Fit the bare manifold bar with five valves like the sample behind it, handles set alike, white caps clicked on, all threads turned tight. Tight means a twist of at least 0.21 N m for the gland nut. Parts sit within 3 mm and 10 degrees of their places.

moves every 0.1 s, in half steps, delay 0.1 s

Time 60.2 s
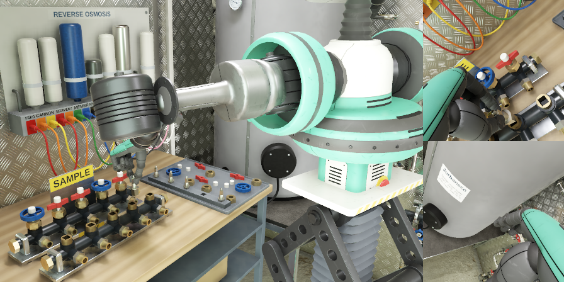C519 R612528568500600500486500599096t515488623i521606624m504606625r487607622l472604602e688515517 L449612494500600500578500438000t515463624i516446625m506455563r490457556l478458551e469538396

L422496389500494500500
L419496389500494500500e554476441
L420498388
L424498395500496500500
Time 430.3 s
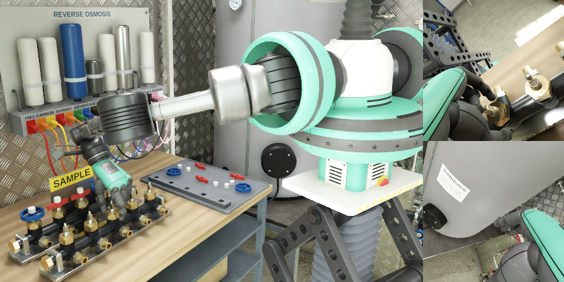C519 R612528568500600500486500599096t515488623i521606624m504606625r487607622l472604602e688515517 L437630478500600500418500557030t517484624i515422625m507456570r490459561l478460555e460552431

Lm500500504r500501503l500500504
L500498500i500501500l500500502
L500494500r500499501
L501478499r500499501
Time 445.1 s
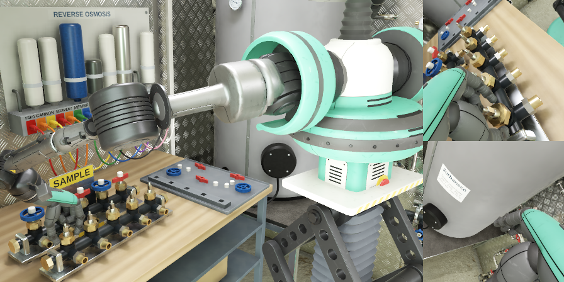C519 R612528568500600500486500599096t515488623i521606624m504606625r487607622l472604602e689515517 L417629449500600500440500420023t515479625i515427626m506457574r490459566l478460559e466543401

L500506500t500495500i500506500
L500506500t500498500i500506500
Lt500500499i500506500
L501504499t501491498i501507498
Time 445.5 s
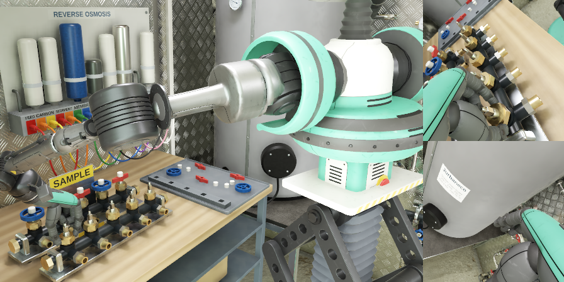C519 R612528568500600500486500599096t515488623i521606624m504606625r487607622l472604602e689515517 L417629450500600500440500420017t515477625i515433626m506457573r490459566l478460559e466544401

Lt502475493i503521493m500500499r500500497l501500498
Lt504463486i506532485m500500497
Lt504459483i507536482m500500497r500500497l501499497
Lm500500497r500500497
Lm500500497r500500497l500500498
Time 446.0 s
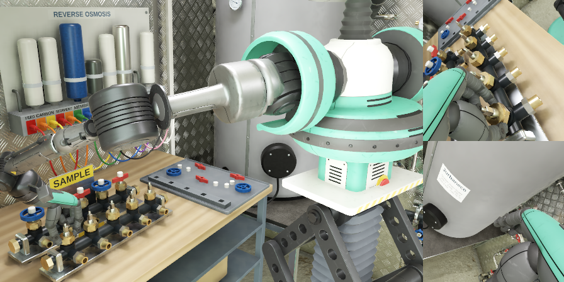C519 R612528568500600500486500599096t515488623i521606624m504606625r487607622l472604602e689515517 L417629450500600500440500420014t515475624i515435625m506456571r490459563l479460556e466544401

Lm500500497r500500497l500500498
Lm500500497r500500497l500500498
L501502499500502500500
L501502499500514500500m500500497r500499497l500499498
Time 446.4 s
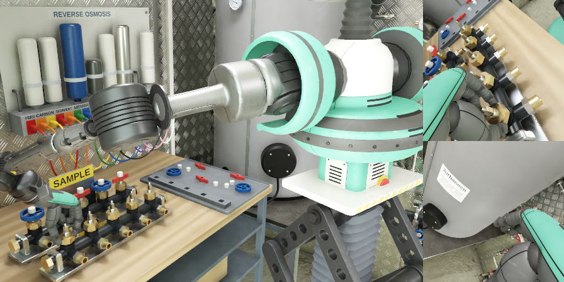C519 R612528568500600500486500599096t515488623i521606624m504606625r487607622l472604602e689515517 L417629450500600500440500420014t515474624i515435625m506456568r490460559l479460554e466544401

L501502499500528500500
L500502500500536500500m500500497l500499498
L500502500500536500500i507536482m500500497r499499499e487512532
L501502499500536500500
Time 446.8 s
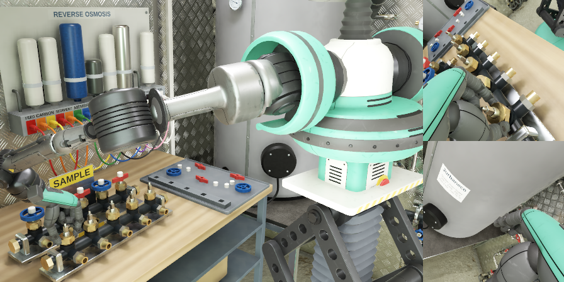C519 R612528568500600500486500599096t515488623i521606624m504606625r487607622l472604602e689515517 L417629450500600500427500432014t519474624i515435625m506456564r490459557l478458552e465546404

L501502499500538500500t498461483m500499499r500499499
L501502499499538499500
L501502499499536499500t494462483r500499499
L501502499500524500500
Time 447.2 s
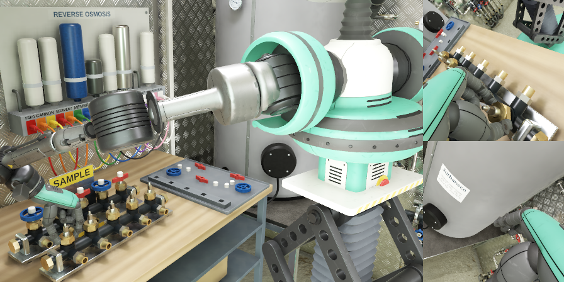C519 R612528568500600500486500599096t515488623i521606624m504606625r487607622l472604602e688515517 L417630450500600500413500451014t523473624i515435625m506455563r490458556l478458551e463548410

hold
L500502503500504500500t493463483i507537481
hold
Lt496472490i505529488
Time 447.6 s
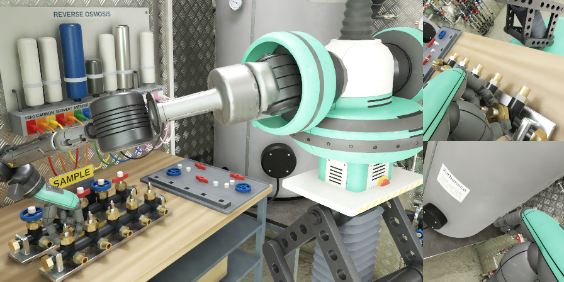C519 R612528568500600500486500599096t515488623i521606624m504606625r487607622l472604602e688515517 L417630449500600500409500458013t522473624i515435625m506455562r490457556l478458551e462549412

Lt497490497i501510497
Lt500501500i499500500
Lt500501500i499499500
Lt500501500i500498500
Lt499501500i500498500
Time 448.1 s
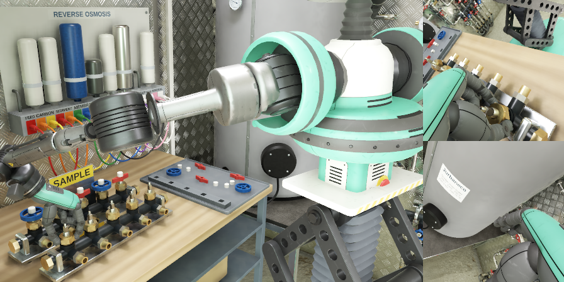C519 R612528568500600500486500599096t515488623i521606624m504606625r487607622l472604602e688515517 L417630449500600500409500458017t523476624i515433626m506455562r490457556l478458551e462549413

L499500501t498505500i500495500m500501502r500501501l500501501
Lt494510500i500490500m500501505r500501502
Lt493509500i500492500m500500506r500502506l501502505
Lt495504500m500500506r500501504l501501504
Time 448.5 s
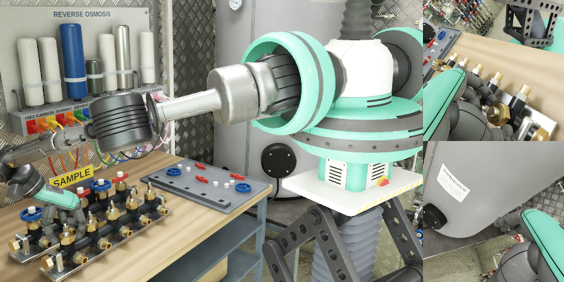C519 R612528568500600500486500599096t515488623i521606624m504606625r487607622l472604602e688515517 L417630450500600500409500458028t519483624i515425626m506456566r490458557l478459552e462549413

Lt497500500m500500505l501502503
Lm500501505r500500502l500501504
Lm500500502l500500504
Lt500499500m500500502r500500502
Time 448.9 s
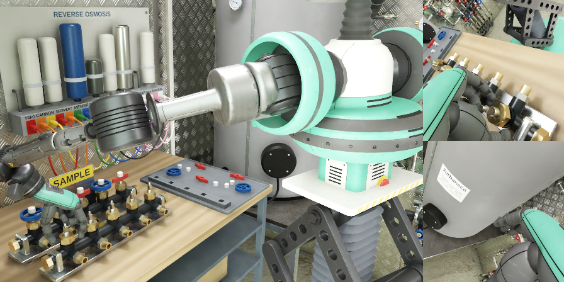C519 R612528568500600500486500599096t515488623i521606624m504606625r487607622l472604602e688515517 L417630450500600500409500458030t515485624i515423626m506456572r490459562l479461557e462549413

Lm500500502r500500502
L501498499r500500502
L501496499500496500500m500501502r500500502
L499494499500476500500
L500492497500454500500
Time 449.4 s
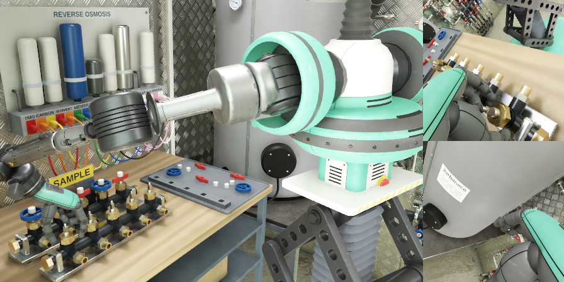C519 R612528568500600500486500599096t515488623i521606624m504606625r487607622l472604602e688515517 L417629450500600500409500458030t515484624i515423626m506456575r490459565l478461560e462549412

L500492497500440500500
L501496499501440501500m500500499
L500498500503460500500
hold
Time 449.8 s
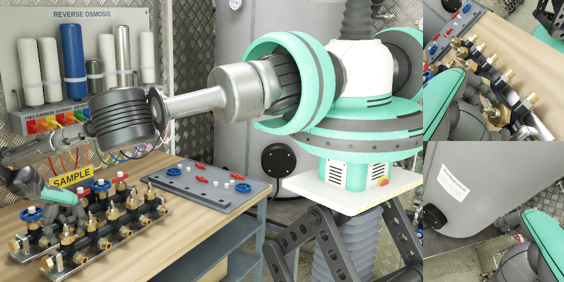C519 R612528568500600500486500599096t515488623i521606624m504606625r487607622l472604602e688515517 L417628449500600499430499428029t515484624i515423626m506457575r490459565l478461560e465545403

Lm500500499
hold
L500500500t500497500i500503500
Lt500495500i500505500
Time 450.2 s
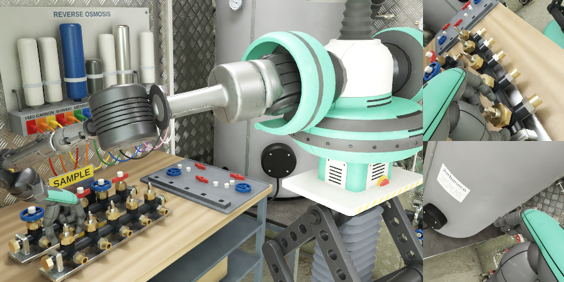C519 R612528568500600500486500599096t515488623i521606624m504606625r487607622l472604602e688515517 L417628450500600500436500423029t515484624i515423626m506457574r490459565l478461560e466544402

L500502500i500506500
L500504500t500496500i500506500
L500504500t500496500i500506500
L500504500t500496500i500506500
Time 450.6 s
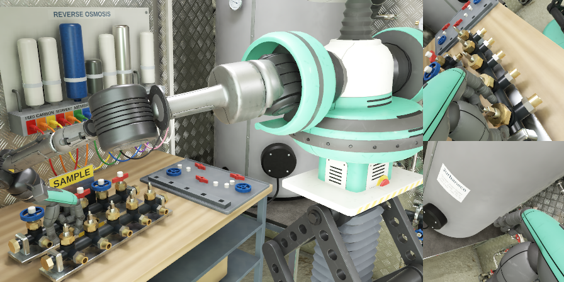C519 R612528568500600500486500599096t515488623i521606624m504606625r487607622l472604602e688515517 L417629450500600500436500424021t515479624i515429626m506457574r490459565l478461560e466544402

L500506500t499496500i500506500
Lt499500500i500502500
Lt501486496i502515495m500500499r500500499l501500499
Lt503471490i505528488m500500497r500500497l501500497
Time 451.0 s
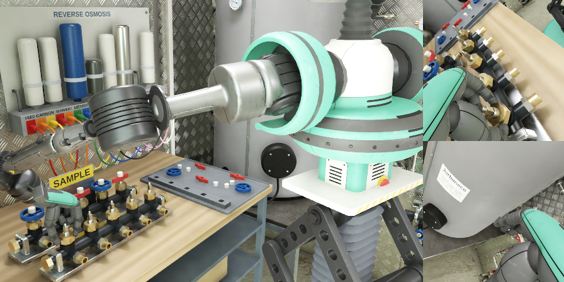C519 R612528568500600500486500599096t515488623i521606624m504606625r487607622l472604602e688515517 L417629450500600500436500424017t515477625i515433626m506457573r490459565l478461560e465545402

Lt504462484i507536482m500500497
Lm500500497r500500497l501500497
Li504536482m500500497r500500497
Lm500500497l500500498
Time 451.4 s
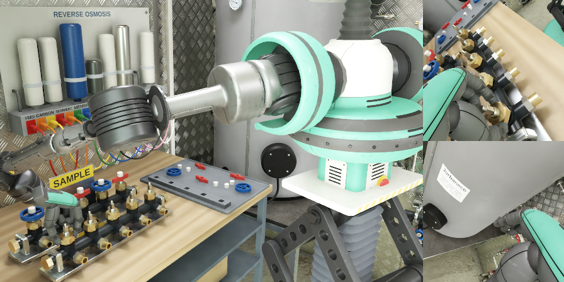C519 R612528568500600500486500599096t515488623i521606624m504606625r487607622l472604602e688515517 L417630450500600500436500423014t516474624i516435625m507457570r490459562l479461557e465545402

Lt504467487i506532485m500500497r500500497l500500498
Lt504463485i506535483m500500497l500500498
L501500499500502500500t504463484m500500497r500499497l500499498
L500500500500512500500m500500497l500499498
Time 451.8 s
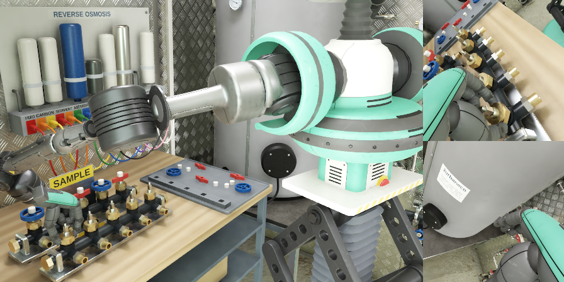C519 R612528568500600500486500599096t515488623i521606624m504606625r487607622l472604602e688515517 L417630450500600500436500424014t515474624i515435625m507456566r490460559l479461554e465545402

L500500500500526500500m500499498
L500500500500534500500m500499498r499499499l500499499
L500502500500534500500
L501500499500534500500
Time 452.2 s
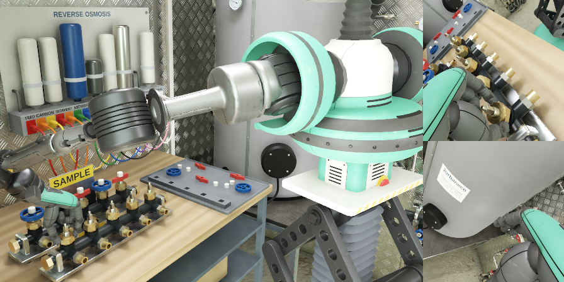C519 R612528568500600500486500599096t515488623i521606624m504606625r487607622l472604602e688515517 L417630450500600500425500434014t519474624i515435625m507456563r490459557l479459552e464547406

L501500499500536500500t499464485r500499499l500499499
L503500500499536501500
L501500499497534500500t495464485i507536482
L503500497499522499500
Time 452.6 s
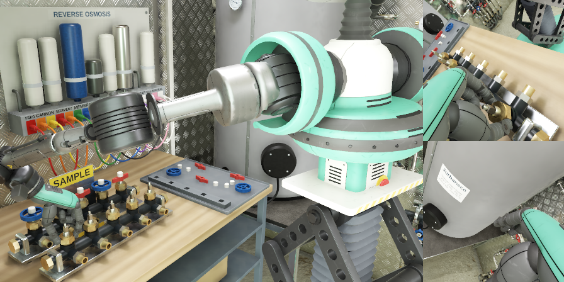C519 R612528568500600500486500599096t515488623i521606624m504606625r487607622l472604602e688515517 L417630450500600501412500453014t524474624i515435625m507455563r490458556l478458551e463549411

Lt491465485
hold
hold
Lt496473490i505528488
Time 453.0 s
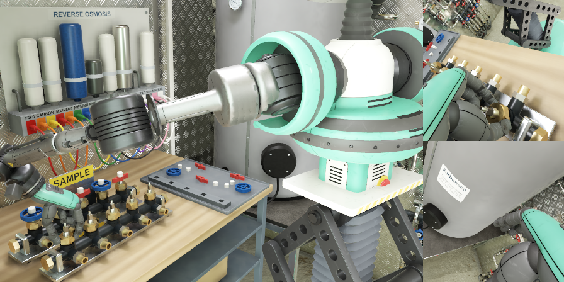C519 R612528568500600500486500599096t515488623i521606624m504606625r487607622l472604602e688515517 L417630449500600500408500461013t522473624i515435625m507455562r490457556l478458551e462550414

L499500504501502501500t498490498i502510498
Lt500501500i499500500
Lt499501500i498499500
Lt499501500i500499500
Lt499502500i500498500
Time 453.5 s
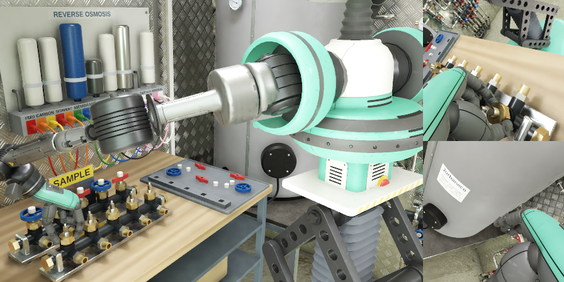C519 R612528568500600500486500599096t515488623i521606624m504606625r487607622l472604602e688515517 L417630450500600500408500462016t523475624i515433626m507455562r490457556l478458551e462550414

Lt497505500i500495500m500500502r500501502l500501501
Lt494510500i500489500m500501506r500503503
Lt494507500i500492500m500502507r500501506l501502505
Lt496503500m500501507r500501504l501501503
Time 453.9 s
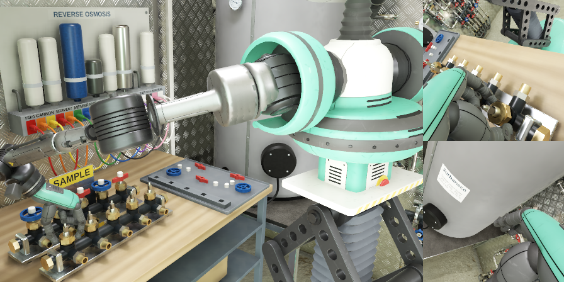C519 R612528568500600500486500599096t515488623i521606624m504606625r487607622l472604602e688515517 L417630450500600500408500462025t520481624i515427626m507456565r490459557l478459552e462550414

Lt498500500m500500505l501501505
Lm500499504r500500502l500501504
Lt499499500r500500502l500501504
Lr500500502l500500502
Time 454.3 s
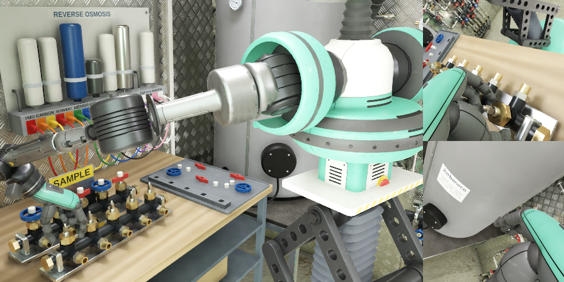C519 R612528568500600500486500599096t515488623i521606624m504606625r487607622l472604602e688515517 L417630450500600500408500462030t516485624i515423626m507457573r490460562l479461557e462550414

L500496500r500500502
L500480500r500500502
L501460501r500500502
L510440510500502500500e502468476
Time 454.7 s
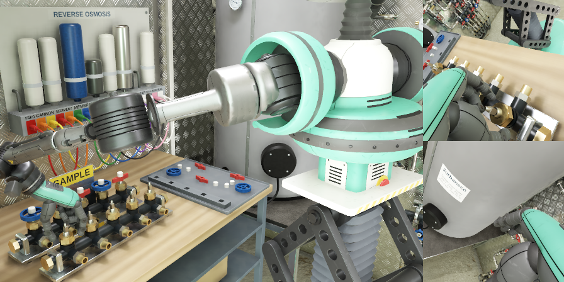C519 R612528568500600500486500599096t515488623i521606624m504606625r487607622l472604602e688515517 L417627450500600500408500462030t515484624i515423626m507456574r490460565l478461559e462550413

L522430528500504500500
L542434557500508500500
L557448581499514499500
L569470598499516499500
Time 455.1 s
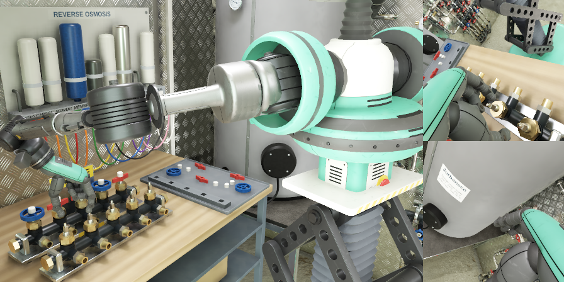C519 R612528568500600500486500599096t515488623i521606624m504606625r487607622l472604602e689515517 L421616456499600500407499465030t515484624i515423626m507456574r490460566l478461559e463544408

L571488604500518497500
L574500604501518499500
L574500604501518499500e488510545
L576500605500516500500e487510555
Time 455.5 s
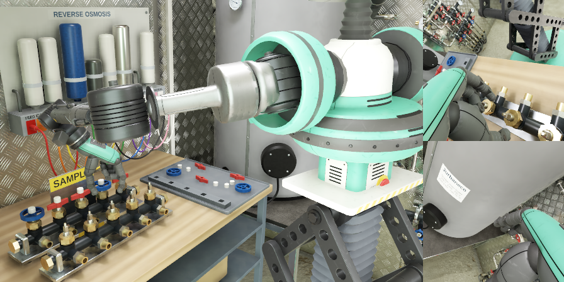C519 R612528568500600500486500599096t515488623i521606624m504606625r487607622l472604602e689515517 L437612479500600500402500478030t515484624i515423626m507456574r490460566l478461559e462545412

L574502604500516500500e488512565
L571520598500516500500
L563538590501516499500
L548558565501512499500
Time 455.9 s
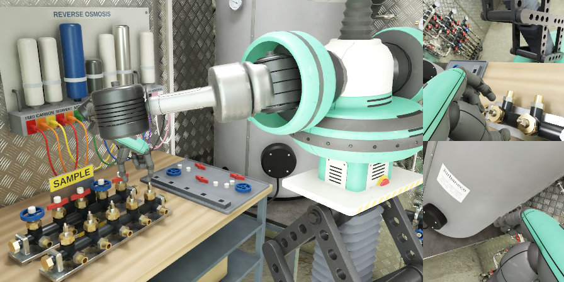C519 R612528568500600500486500599096t515488623i521606624m504606625r487607622l472604602e689515517 L452614499500600499401500489030t515484624i515423626m507456574r490460566l478461559e459547425

L528564540
L511558517501502501500
L504544504
L500524497
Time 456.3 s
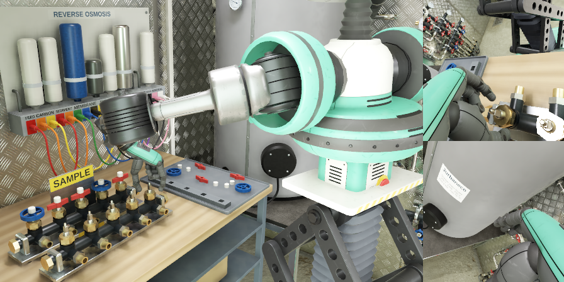C519 R612528568500600500486500599096t515488623i521606624m504606625r487607622l472604602e689515517 L457626507500600500400500494030t515484624i515423626m507456574r490460566l478461559e460554435

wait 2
L500500500
Lt500497500i500503500
Lt500495500i500506500
L500502500i500506500
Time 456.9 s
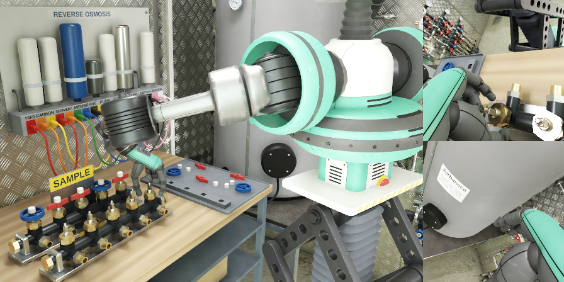C519 R612528568500600500486500599096t515488623i521606624m504606625r487607622l472604602e689515517 L457628507500600500400500494029t515483624i515423626m507456574r490460566l478461559e460555436

Lt499496500i500506500
L500504500t500496500i500506500
L500504500i500506500
L500506500t500496500i500506500
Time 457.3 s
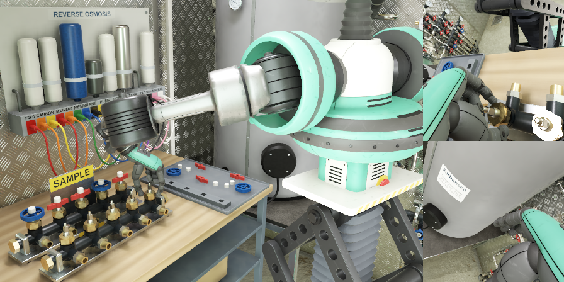C519 R612528568500600500486500599096t515488623i521606624m504606625r487607622l472604602e689515517 L457629507500600500400500494019t515478624i515431626m507456574r490460566l478461559e461555436

L499504499500498500500t499500500i500502499
Lt501486496i502516495m500500499r500500499l501500499
Lt503471490i505529488m500500497r500500497l501500497
Lt504462484i507537482
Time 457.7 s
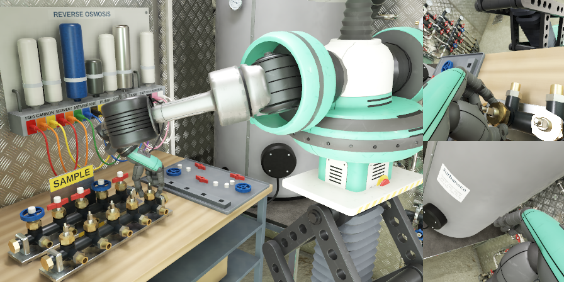C519 R612528568500600500486500599096t515488623i521606624m504606625r487607622l472604602e689515517 L457629507500600500400500493016t515476624i515434625m507456574r490460566l479461559e461555436

Lm500500497r500500497l501500497
L500500497i506537482m500500497r500500497
Lt504464485m500500497r500500497l500500498
Lm500500497r500500497l500500498
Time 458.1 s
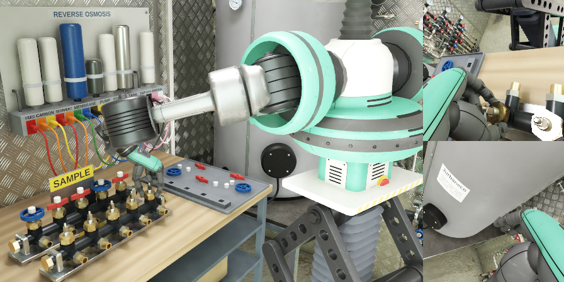C519 R612528568500600500486500599096t515488623i521606624m504606625r487607622l472604602e689515517 L457630507500600500400500493014t515474624i515434625m507456570r490460562l479461555e461555436

hold
L500500500500504500500m500500497r500499497l500499498
L500500500500516500500
L500500500500528500500m500500497l500499498
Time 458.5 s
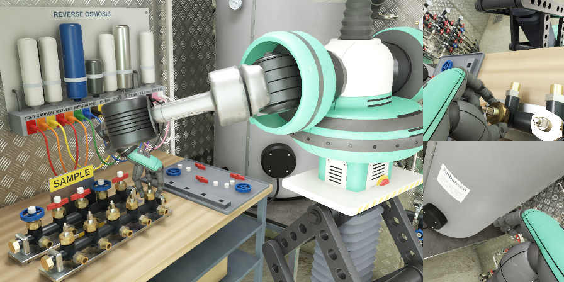C519 R612528568500600500486500599096t515488623i521606624m504606625r487607622l472604602e689515517 L457630507500600500400500494014t515474624i515435625m507456567r490460559l479460553e461555436

L500500500500534500500e500496531
L500500500500536500500t501464485m500499498r499499499l500499499
L500500500500538500500
L500500497500538500500
